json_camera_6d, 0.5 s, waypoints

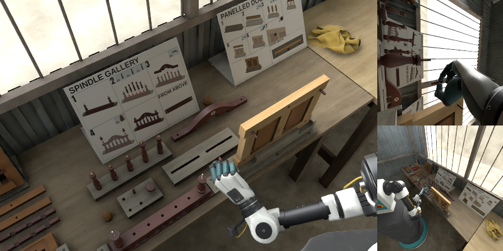R 100 105 1002, -8 -75 66, -78 -36 -51, 0, tips 17 35 106, 19 53 108, 6 44 67, -10 41 59, -22 41 54. Base. Camera 1051, 0 -58 -82
{"arm": {"position": [0.100, 0.105, 1.002], "rotation": [-0.616, 0.556, 0.558, -0.784, -0.357, -0.509], "gripper": 0.000, "thumb": [0.017, 0.035, 0.106], "index": [0.019, 0.053, 0.108], "middle": [0.006, 0.044, 0.067], "ring": [-0.010, 0.041, 0.059], "little": [-0.022, 0.041, 0.054]}, "base": [0.000, 0.000, 0.000]}

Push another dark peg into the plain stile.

{"arm": {"position": [0.200, 0.142, 1.063], "rotation": [-0.387, 0.492, 0.780, -0.838, 0.166, -0.520], "gripper": 0.000, "thumb": [0.017, 0.037, 0.105], "index": [0.020, 0.048, 0.105], "middle": [0.006, 0.044, 0.067], "ring": [-0.010, 0.041, 0.059], "little": [-0.021, 0.041, 0.054]}, "base": [0.000, 0.000, 0.000]}
